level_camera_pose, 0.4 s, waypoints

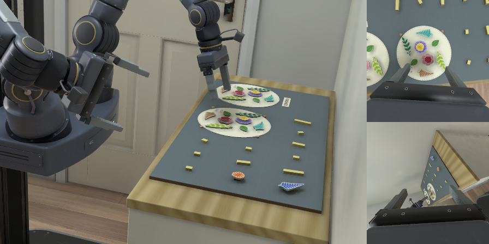R -74 406 1036, 80 42 43, -37 91 -20, 110. L 153 550 1533, 30 94 -14, -42 0 -91, 91. Base. Camera 653, 3 39 92, 100 -8 0
R481601509580542543463591480110 L538637633530594486458500409091 B500500500

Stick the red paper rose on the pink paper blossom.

L531627637533594491472500404110
